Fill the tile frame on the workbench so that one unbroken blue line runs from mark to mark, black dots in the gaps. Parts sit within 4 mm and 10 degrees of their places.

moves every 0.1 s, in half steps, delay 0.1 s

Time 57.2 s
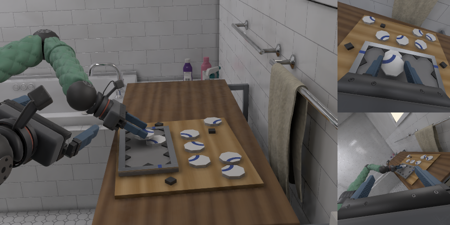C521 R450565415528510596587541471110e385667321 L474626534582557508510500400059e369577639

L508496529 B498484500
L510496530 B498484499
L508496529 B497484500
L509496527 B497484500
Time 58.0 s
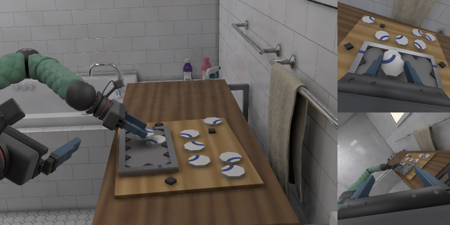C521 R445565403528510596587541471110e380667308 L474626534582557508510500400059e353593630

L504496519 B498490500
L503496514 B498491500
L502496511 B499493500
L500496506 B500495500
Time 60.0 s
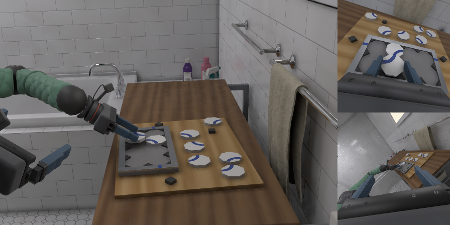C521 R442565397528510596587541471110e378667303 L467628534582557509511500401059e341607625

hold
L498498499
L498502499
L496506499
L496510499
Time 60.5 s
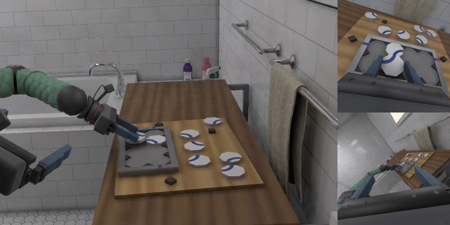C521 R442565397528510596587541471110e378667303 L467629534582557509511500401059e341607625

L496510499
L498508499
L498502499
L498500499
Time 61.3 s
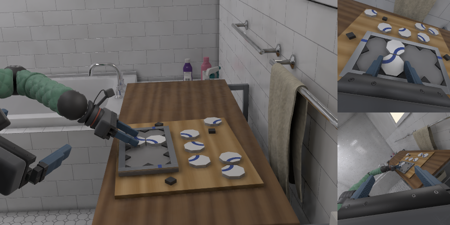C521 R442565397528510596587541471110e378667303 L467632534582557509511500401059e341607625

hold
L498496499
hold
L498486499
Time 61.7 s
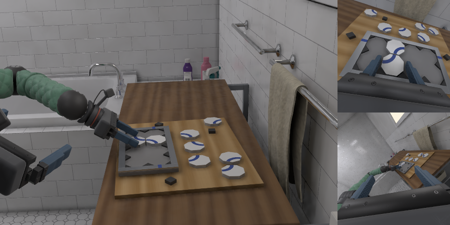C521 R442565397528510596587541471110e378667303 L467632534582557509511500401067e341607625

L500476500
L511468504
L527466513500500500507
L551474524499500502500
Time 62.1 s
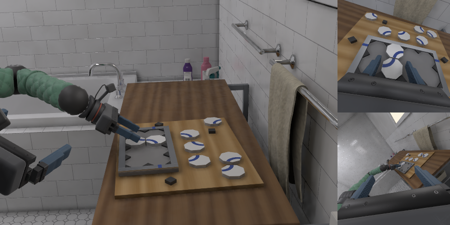C521 R442565397528510596587541471110e378667303 L469627535582557509511500401067e342607625

L572486534499500504500
L587494540500500504500
L594496545
L592498544501500503500
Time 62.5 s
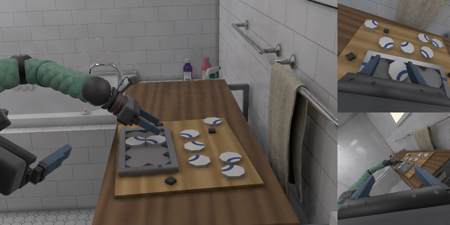C521 R443565397528510596587541471110e378667303 L486626542580559509511500401074e349596625

L590502544500500504500
L582506538e558420482
L563508531499500502500e548440482
L543512521
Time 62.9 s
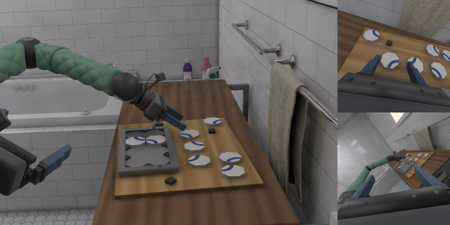C521 R443565397528510596587541471110e378667303 L504627551579561509511500401074e359580622

L520504510
L503502503
L498496499
hold
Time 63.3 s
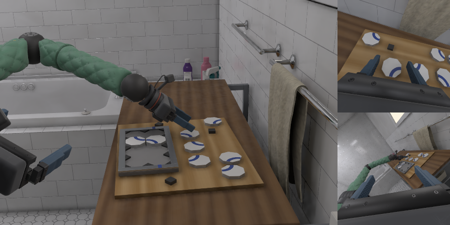C521 R442565397528510596587541471110e378667303 L509629554578562509511500401074e363576621

hold
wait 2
L496506499
L498518499
L498524499
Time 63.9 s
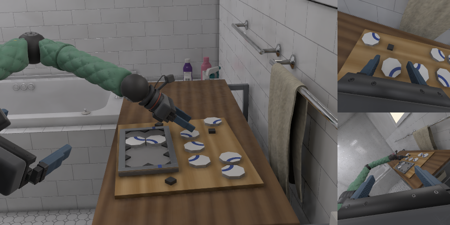C521 R442565397528510596587541471110e378667303 L509630553578561509511500401074e363576621

L498522499
L496514499
L496508499
hold
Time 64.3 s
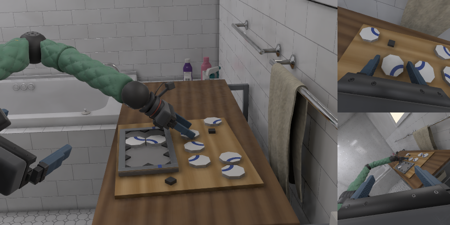C521 R443565397528510596587541471110e378667303 L509635553578562509511500401074e364575620

hold
L498496499500500500477
hold
hold
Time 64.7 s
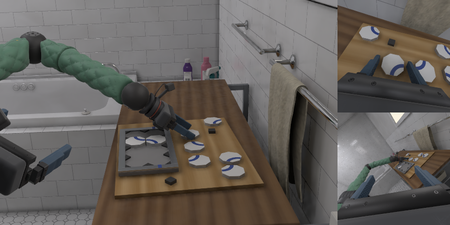C521 R442565397528510596587541471110e378667303 L509636553578562509511500401074e365575620

hold
L496494499
L496484499
L495470496
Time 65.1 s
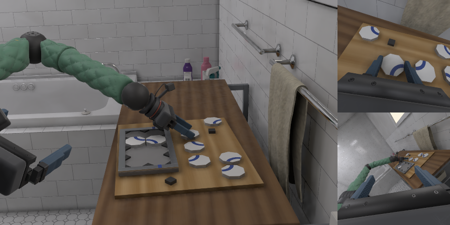C521 R442565397528510596587541471110e378667303 L509636553578562509511500401059e365575620

L491456484
L483448468
L472452446
L464464428
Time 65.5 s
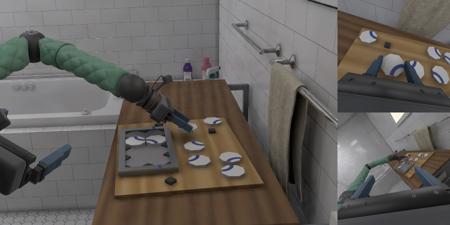C521 R442565397528510596587541471110e378667303 L507627549578562509511500401059e364574620

L458480415
L457492411
L457496411e550452470
L455496410
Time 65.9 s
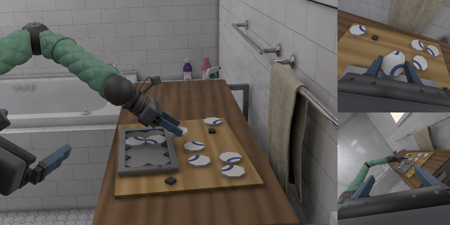C521 R442565397528510596587541471110e378667303 L498624531578561509511500401059e369567617

L455502412
L455502412
L461510423
L470510439
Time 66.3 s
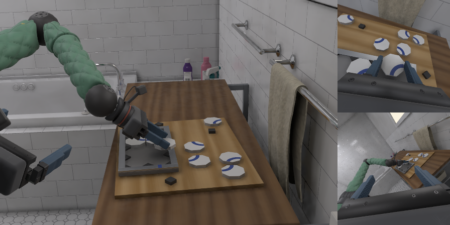C521 R442565397528510596587541471110e378667303 L490625514578561509511500401059e380557610

L479510460
L486506480
L494502493
hold
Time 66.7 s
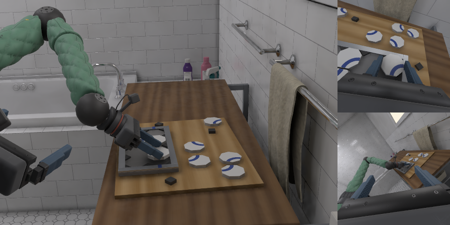C521 R443565397528510596587541471110e378667303 L486628505578562509511500401059e386552605

hold
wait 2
L498498499
L496502499
L496506499
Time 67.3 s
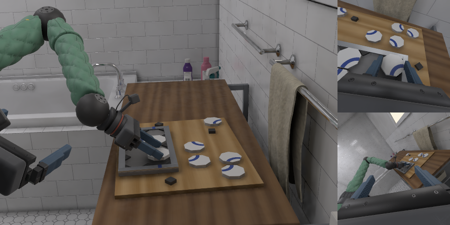C521 R442565397528510596587541471110e378667303 L486628505578562509511500401059e387552605

L497510497
L499510497
L498508499
L498504499
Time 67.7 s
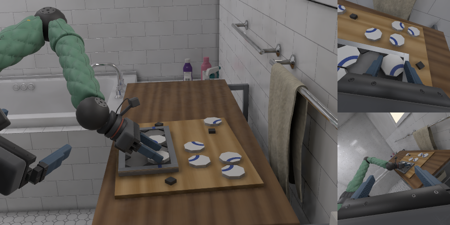C521 R442565397528510596587541471110e378667303 L486631504578562509511500401059e388552605

L496500499
hold
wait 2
L498496499500500500510
L498496499500500500507
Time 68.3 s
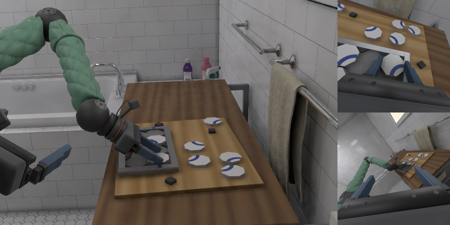C521 R442565397528510596587541471110e378667303 L486632504578562509511500401059e388553604

hold
hold
L498490499
L498482499
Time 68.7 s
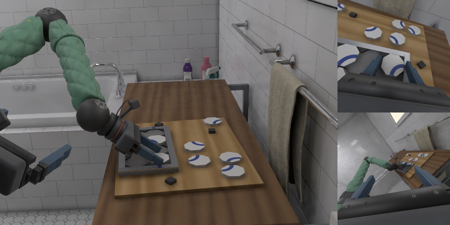C521 R442565397528510596587541471110e378667303 L486632505578562508511500401066e388553605

L504472506
L513466516
L531470531500500500508
L551480552
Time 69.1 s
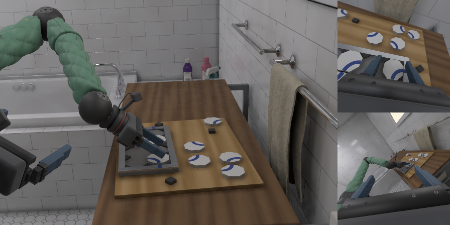C521 R442565397528510596587541471110e378667303 L488627507578562508511500401066e386552606

L567492566
L573500573
L570506570
L561510560
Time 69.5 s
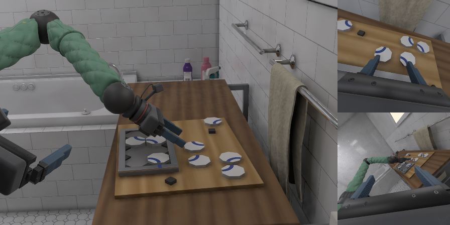C521 R442565397528510596587541471110e378667303 L501626520578562508511500401074e381555609

L544508543
L523506524
L507502509
hold
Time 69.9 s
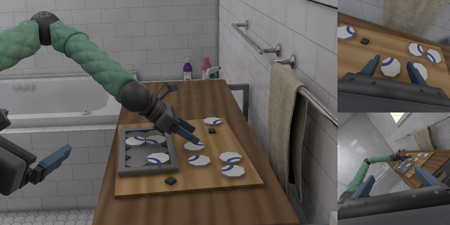C521 R442565397528510596587541471110e378667303 L511629530578562508511500401074e381556609

L498496499
L498496499
hold
L498502499
L498512499
L498520499
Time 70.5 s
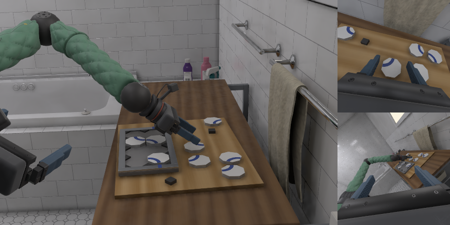C521 R442565397528510596587541471110e378667303 L512629530578562508511500401074e382557609

L496524499
L496520499
L498512499
L498504499
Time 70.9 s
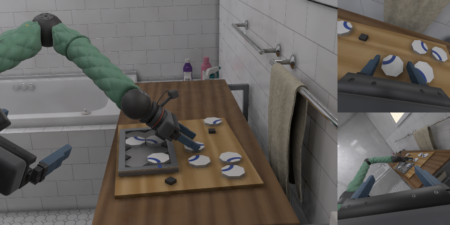C521 R443565397528510596587541471110e378667303 L512635530578562508511500401074e383558609

hold
hold
L498496499500500500477
hold
hold
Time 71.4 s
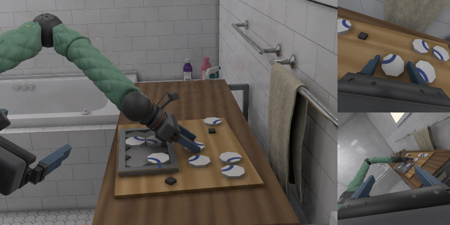C521 R442565397528510596587541471110e378667303 L512636530578562508511500401074e383558609

hold
L497494497
L497484497
L493470495
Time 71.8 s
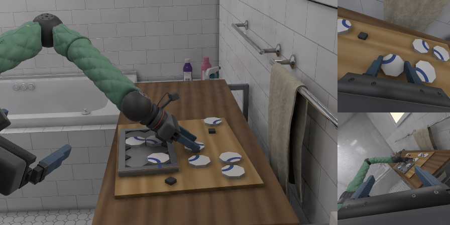C521 R442565397528510596587541471110e378667303 L512636530578562508511500401059e384558609

L481458488e497496501
L466450478
L442452462
L423466451
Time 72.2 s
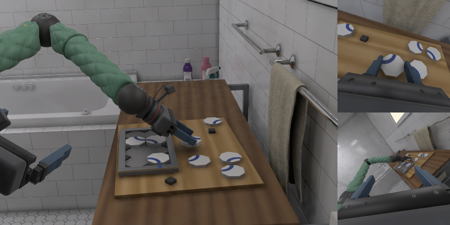C521 R442565397528510596587541471110e378666303 L508629528578562508511500401059e381558610

L413480443
L410494439
L406502438
L407506441
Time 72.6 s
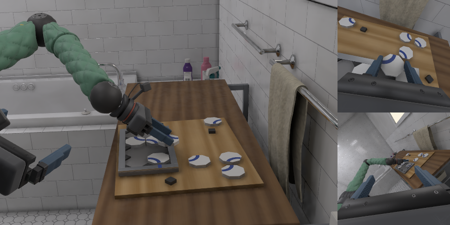C521 R442565397528510596587541471110e378667303 L490624516578562508511500401059e378558612

L417508444
L434512455
L458512471
L478508485
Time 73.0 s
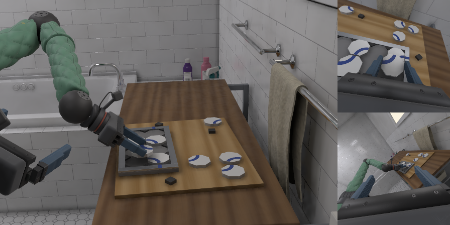C521 R442565397528510596587541471110e378667303 L473627504578562508511500401059e380556610

L490502494
hold
hold
hold
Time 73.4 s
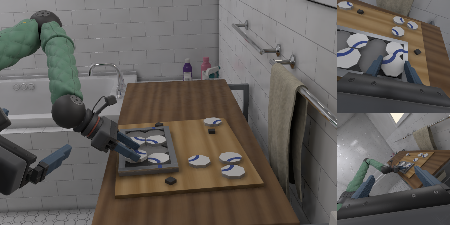C521 R442565397528510596587541471110e378667303 L470628503578562508511500401059e382555609

hold
hold
hold
L499496497
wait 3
L498500499501500498500
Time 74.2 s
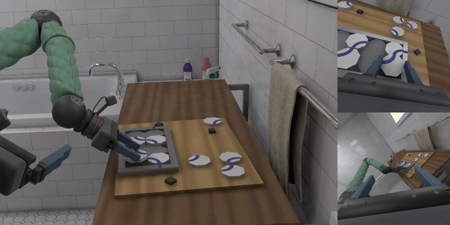C521 R442565397528510596587541471110e378667303 L471628502578562508511500401059e382555609

L498504499
L496508499
L496510500
L497510501
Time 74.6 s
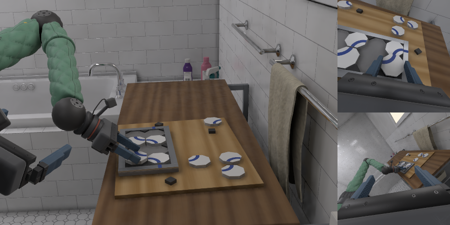C521 R442565397528510596587541471110e378667303 L470630502579561509511500401059e383555608

L498508499
hold
L496500499
hold
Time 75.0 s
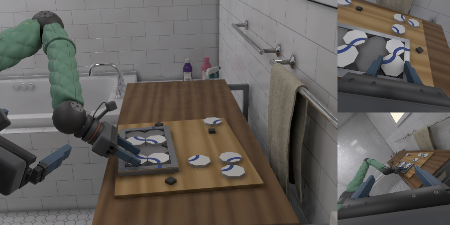C521 R442565397528510596587541471110e378667303 L471632503579561509511500401059e383556608

L498498499
hold
L498498499500500500490
L498498499502500501510
L498498499502500501508
